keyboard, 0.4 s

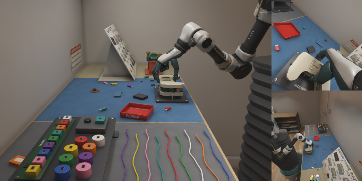R 131 299 1069, 0 100 0, -100 0 2, 51, tips 15 13 125, 24 79 125, 7 79 125, -10 43 56, -22 42 51. Base. Camera 372, 0 31 95, 100 0 0

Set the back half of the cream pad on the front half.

> f11 w2 e1 x15
